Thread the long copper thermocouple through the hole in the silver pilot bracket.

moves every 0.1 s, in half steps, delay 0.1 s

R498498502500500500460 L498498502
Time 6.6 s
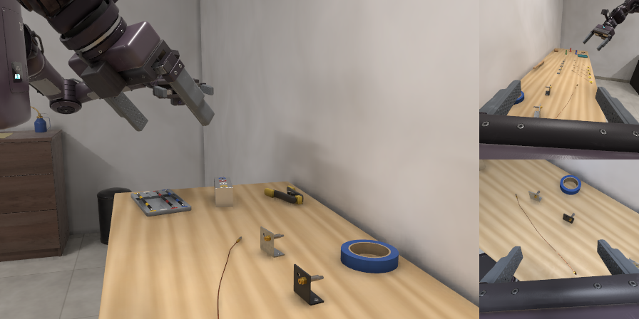C511 R475516390548574548579488440110e366468349 L466511526539507408408502461110e361516597

R499502506500500500460
R499508514500498500460
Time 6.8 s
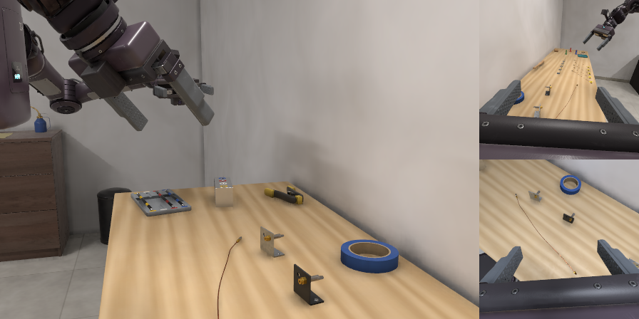C511 R476516390548574548579488440110e366468349 L466511526539507408408502461110e361516597

R503518527502498500460
R506528542502496500460
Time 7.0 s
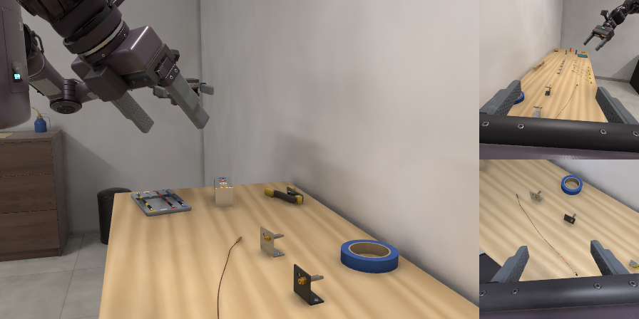C511 R476518392547573549579488440083e366468349 L466511526539507408408502461110e361516597

R509538557502494500460
R510548571504494501460
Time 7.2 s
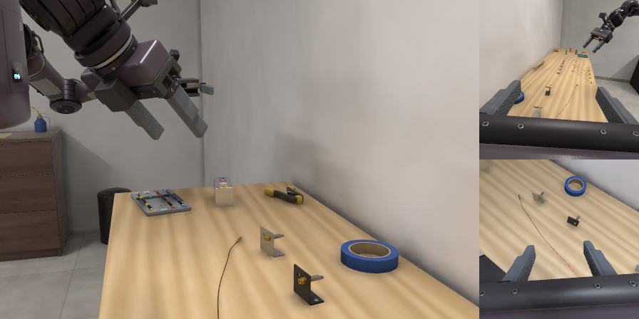C511 R477522397546573550581489442070e369469348 L466511526539507408408502461110e361516597

R512554580504494501463
R514556584504492501500 L496500499
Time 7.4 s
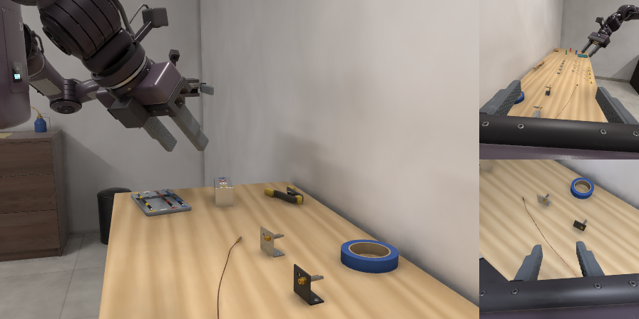C511 R479528405544573553582491444042e373470348 L466511526539507408408502461110e361516597

R513558586506492501500
R512558584506494501500
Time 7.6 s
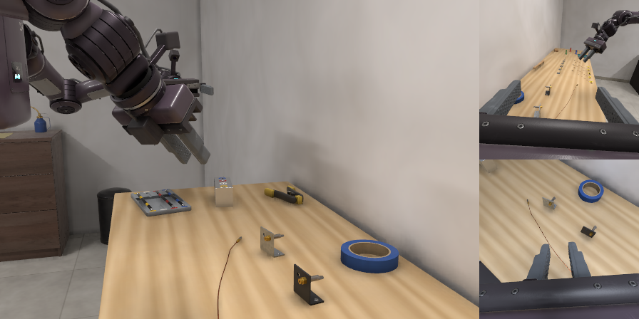C511 R481534415542572555584492446027e380472347 L466511526539507408408502461110e361516597

R512558584504494501500
R514556584504492499500
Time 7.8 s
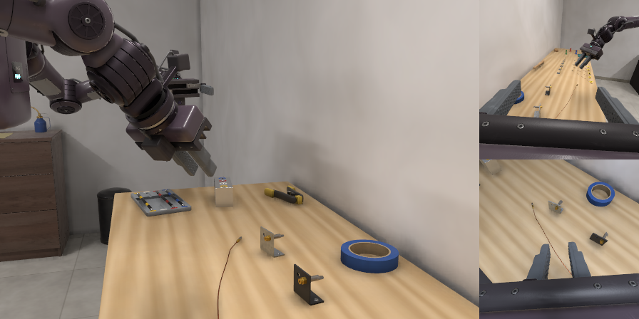C511 R482539422541571557585494448027e388474347 L466511526539507408408502461110e361516597

R514556584504492499500
R514558584504492501500
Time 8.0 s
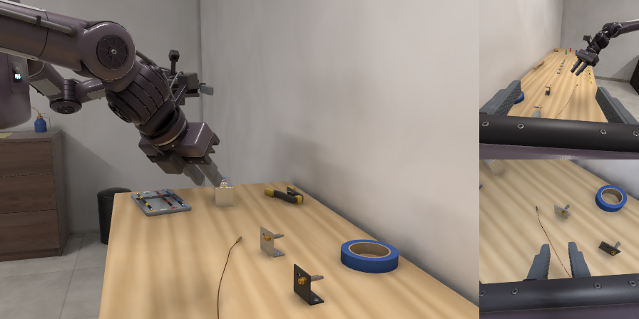C511 R484547434538570560587494451027e396478348 L466511526539507408408502461110e361516597

R514558584504492501500
R514558584506492501500
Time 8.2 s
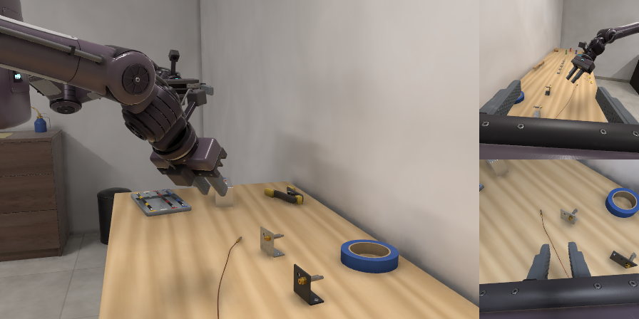C511 R486554443536569562589496454027e405482350 L466511526539507408408502461110e361516597

R514558582506494501500e573546541
R514558582504494501500e574544549
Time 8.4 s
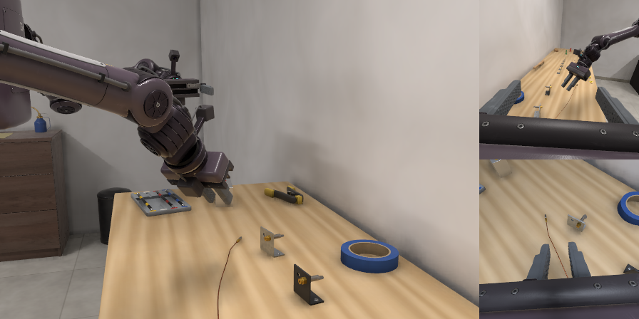C511 R488561452533568565590498456027e413488354 L466511526539507408408502461110e361516597

R514556582504494499500
R512558580504494501500
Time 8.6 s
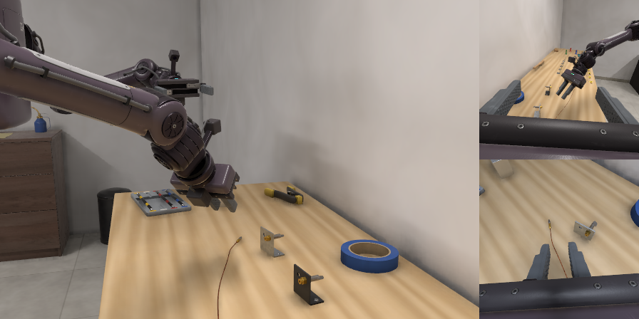C511 R490567462532567567591499458027e421493359 L466511526539507408408502461110e361516597

R511556576502494500500
R513554570502496498500
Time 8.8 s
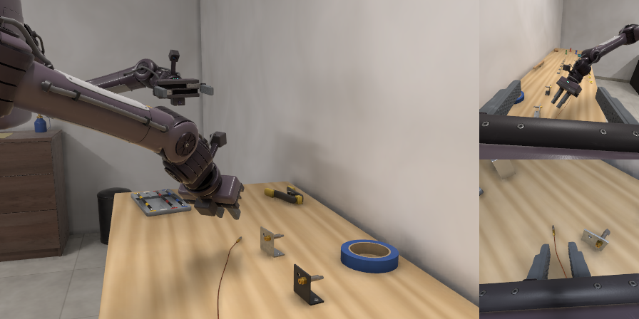C511 R492574471530567569592500461027e427498365 L466511526539507408408502461110e361516597

R511550559502498500500
R507540548502498500500
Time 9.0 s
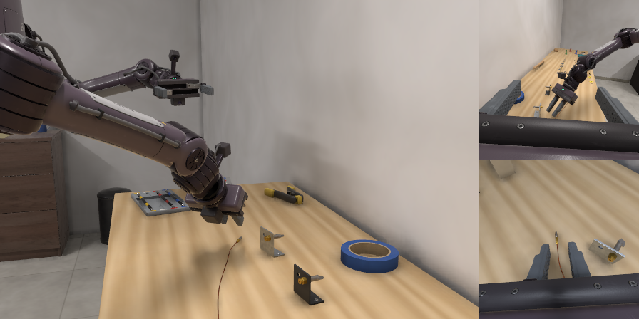C511 R493579477529566569592500462027e432503371 L466511526539507408408502461110e360516597

R505528534
R502518521
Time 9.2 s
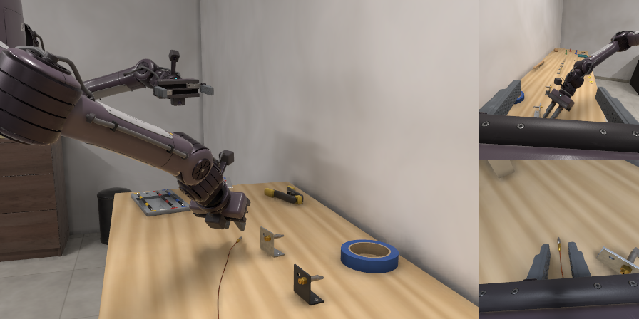C511 R494585484528566570593500463027e435507376 L466511526539507408408502461110e360516597

R500508510
R500502502
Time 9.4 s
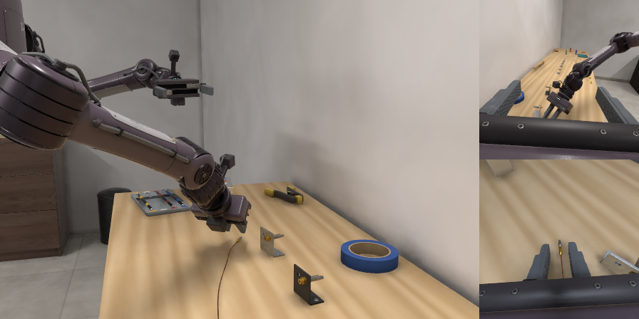C511 R494586486528566570593500463027e436509379 L466511526539507408408502461110e360516597

hold
hold
hold
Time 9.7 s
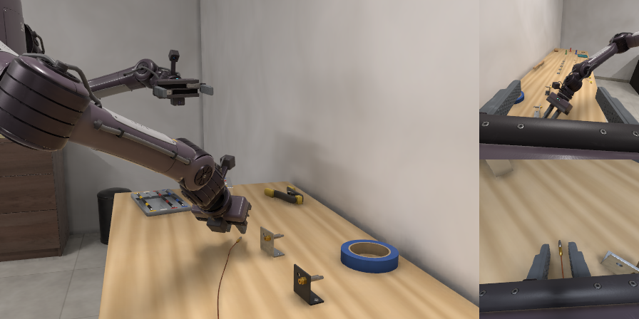C511 R495587486528566570593500463027e437509379 L466511526539507408408502461110e360516597

hold
hold
R496496497
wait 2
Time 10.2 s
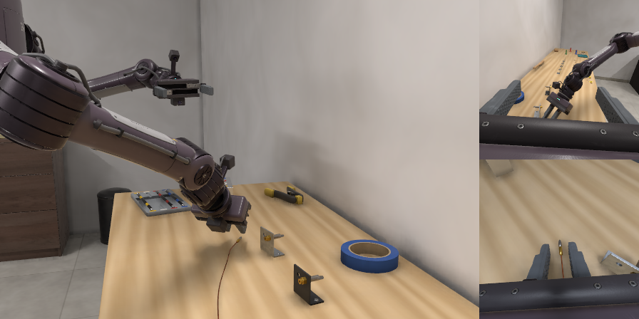C511 R494586485528566570593500463027e436509379 L466511526539507408408502461110e360516597

R500500500500498500500
R501508504 L498498500
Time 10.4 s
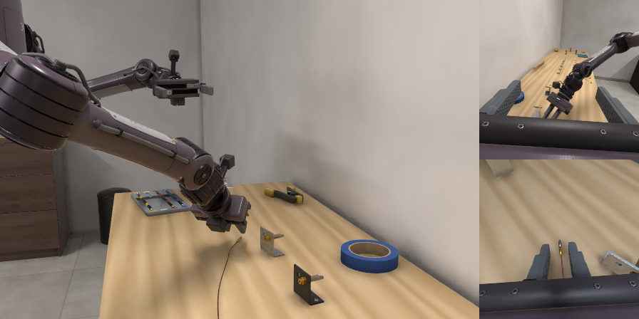C511 R494586485528566570593500463027e436509379 L466511526539507408408502461110e360516597

R502516509500498500500
R502524509500496500500
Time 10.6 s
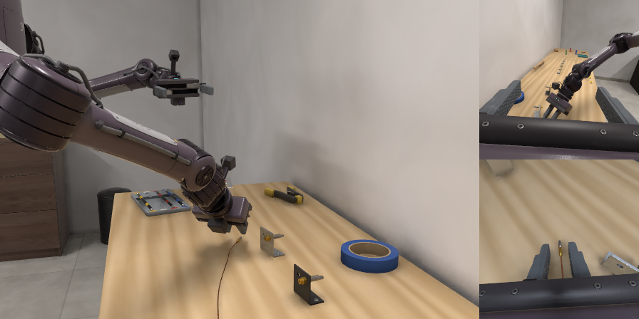C511 R495588486527566570593500464027e437509380 L466511526539507408408502461110e361516597

R502526509
R501522504500498500500
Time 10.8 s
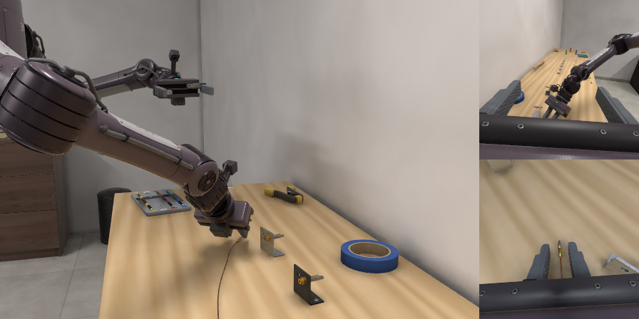C511 R495590487526566571594500465027e438510382 L466511526539507408408502461110e361516597

R498514502
R498504500
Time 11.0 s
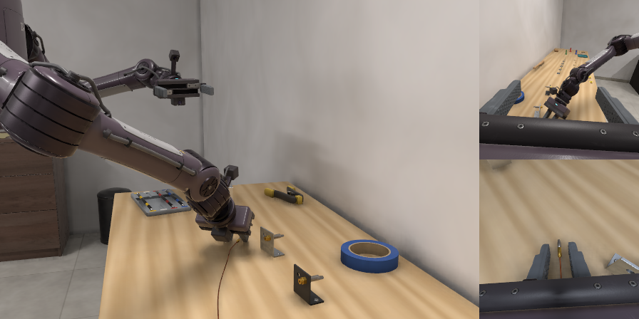C511 R496593488526566571594500466027e438512384 L466511526539507408408502461110e361516597

hold
hold
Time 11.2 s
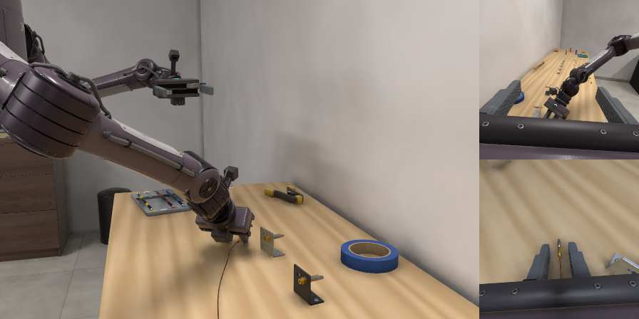C511 R496593488526566571594500466027e438512384 L466511526539507408408502461110e360516597

R498500500500500500474
hold
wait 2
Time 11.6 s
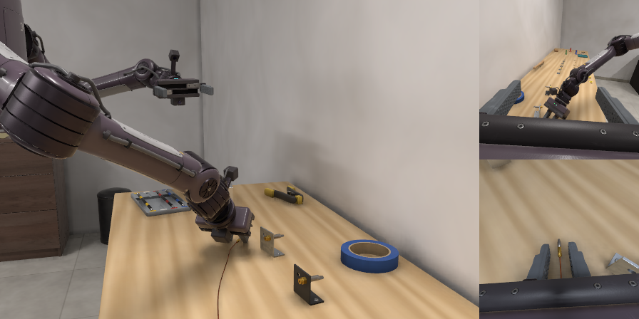C511 R496593488526566571594500466023e438512384 L466511526539507408408502461110e361516597

hold
hold
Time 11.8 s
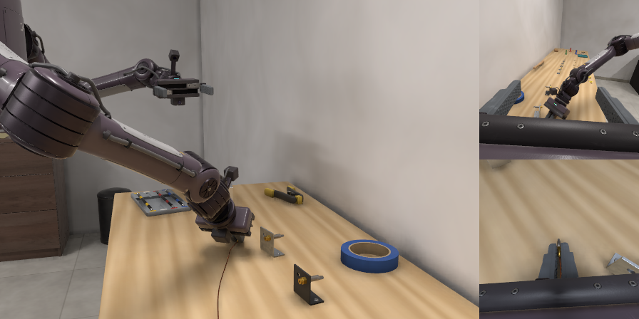C511 R496593488526566571594500466006e438512384 L466511526539507408408502461110e361516597

hold
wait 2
R498494500500502500500
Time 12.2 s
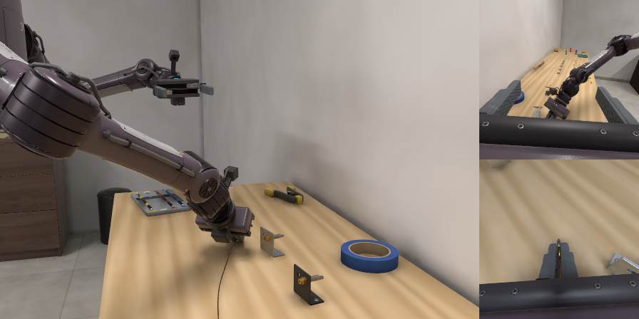C511 R496593488526566571594500466005e438512384 L466511526539507408408502461110e361516597

R498488498502504498500
R499478494503510496500
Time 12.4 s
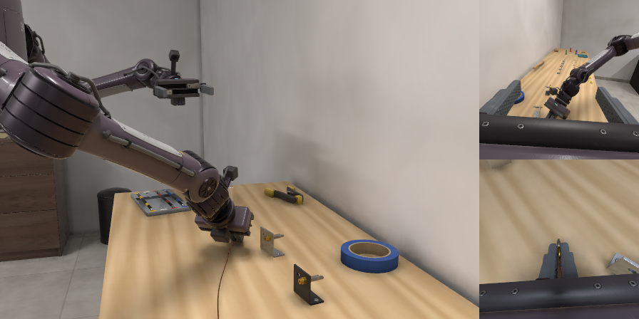C511 R495593488526566571594500465005e438512384 L466511526539507408408502461110e361516597

R498476487503516496500
R498480481505524497500
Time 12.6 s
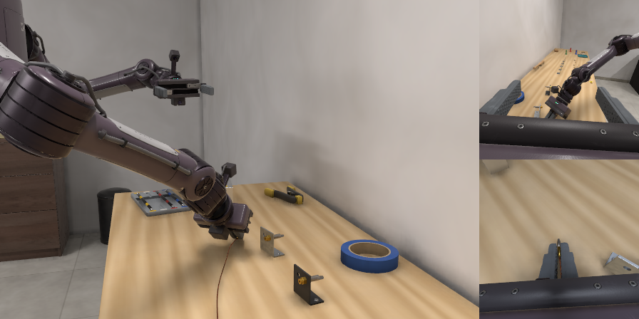C511 R496590487531564570592499461005e437512382 L466511526539507408408502461110e360516597

R499486475507530495500
R502490472507532493500
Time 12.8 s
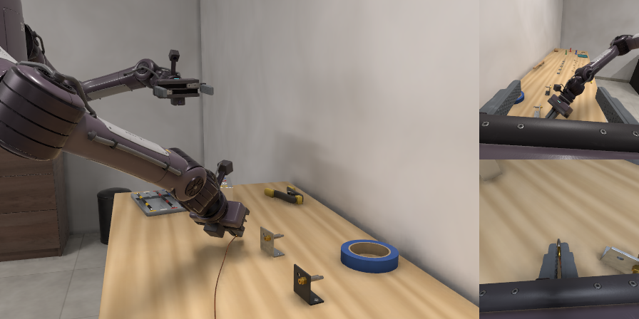C511 R495588485538563568587499452005e435512379 L466511526539507408408502461110e360516597

R502494468507534493500
R500496467507534493500
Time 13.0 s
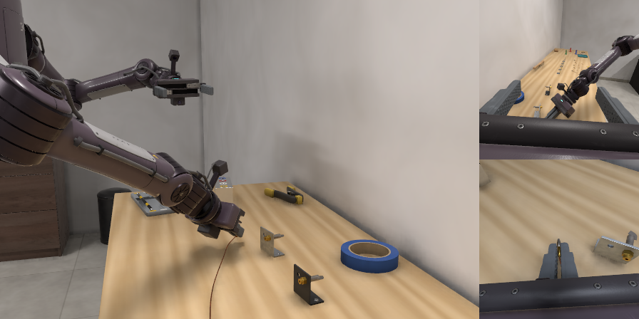C511 R496588482548560564581499441005e432512376 L466511526539507408408502461110e360516597

R500496467507534493500
R504494462507534493500
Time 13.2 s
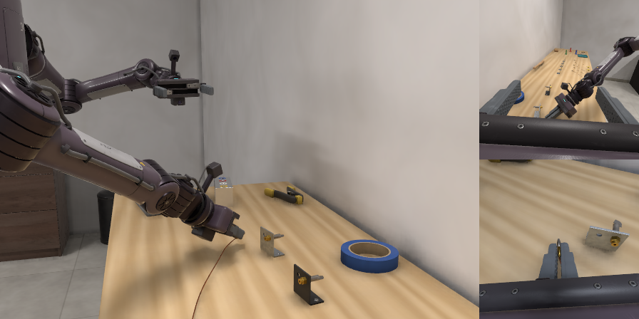C511 R496587478557557559572499431005e429514374 L466511526539507408408502461110e361516597

R504494458507534493500
R508496459507532493500
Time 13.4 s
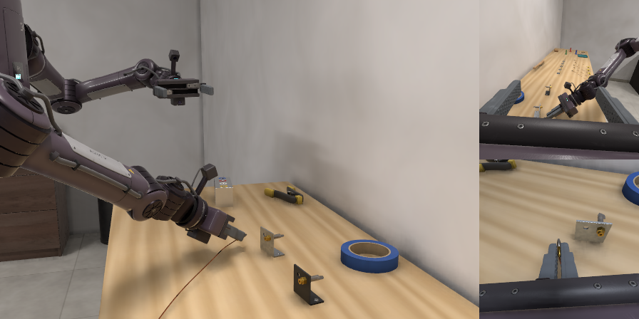C511 R497587475564555554565499424005e427515373 L466511526539507408408502461110e361516597

R513496464505526495500
R517494477503518496500
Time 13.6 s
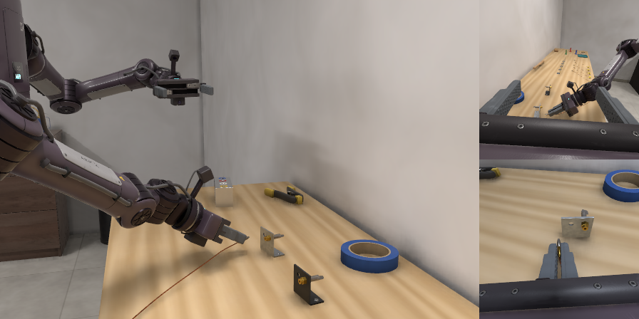C511 R498587469573551546553500415005e425516372 L466511526539507408408502461110e361516597

R518496489503512496500
R513496498502508498500
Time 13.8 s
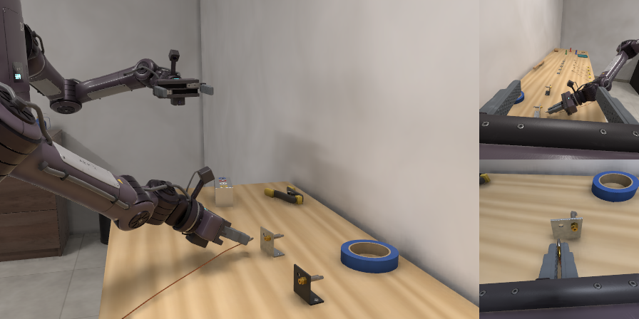C511 R500586467576550542548500412005e424517372 L466511526539507408408502461110e361516597

R508498502500504498500
R504498503
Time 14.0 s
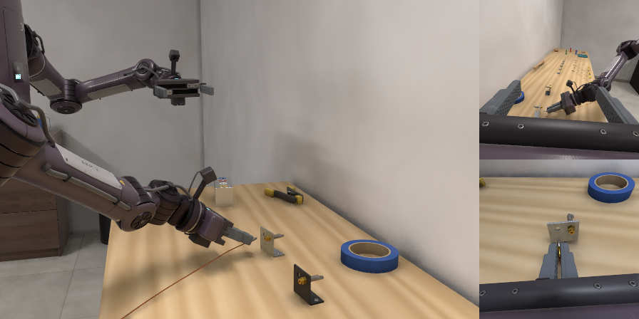C511 R501586467577549540546501411005e424518373 L466511526539507408408502461110e361516597

hold
hold
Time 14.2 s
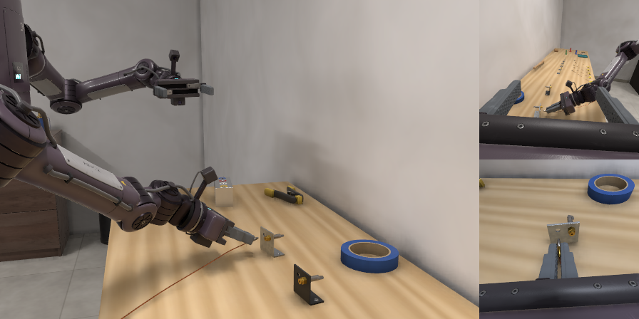C511 R502586468578549540546500411005e425518373 L466511526539507408408502461110e361516597

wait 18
R500498500
R504496503
R509494506
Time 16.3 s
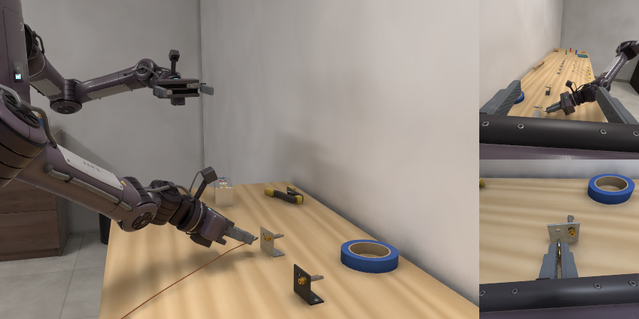C511 R502586468577549540546500411005e425518373 L466511526539507408408502461110e361516597

R511496506
R511496506
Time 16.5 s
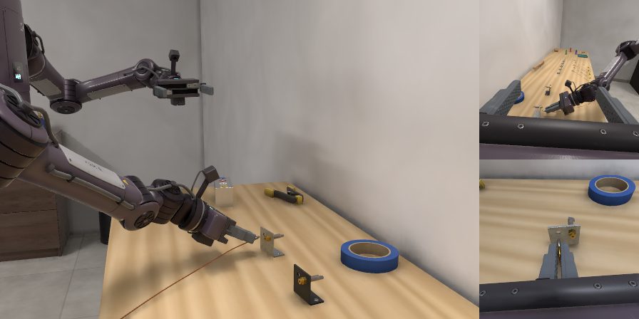C511 R503585468578549540546500411005e425518374 L466511526539507408408502461110e361516597

R511496506
R511494506
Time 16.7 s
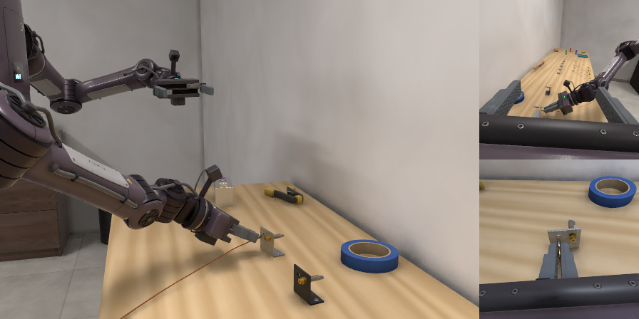C511 R505585469578549540546500411005e426519375 L466511526539507408408502461110e361516597

R511494506
R509496504
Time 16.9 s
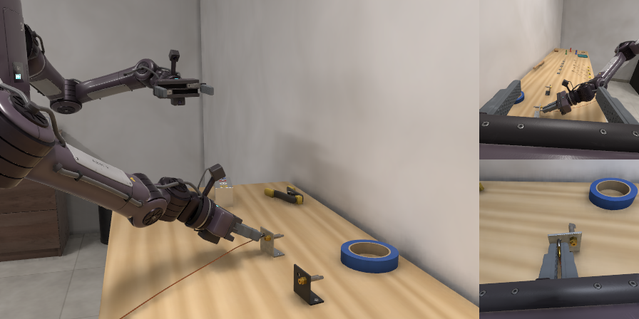C511 R506585470578549540546500411005e427519376 L466511526539507408408502461110e361516597

R506496501
R502496500
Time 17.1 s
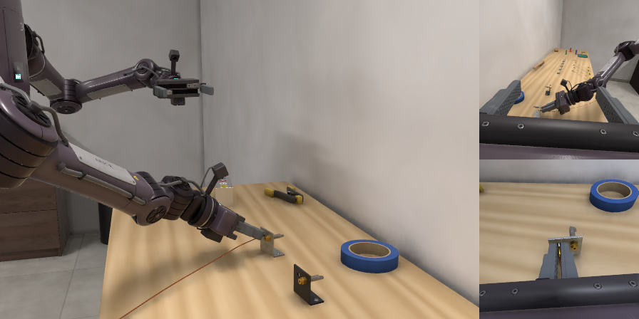C511 R507585471577549540546500411005e427519376 L466511526539507408408502461110e361516597

hold
hold
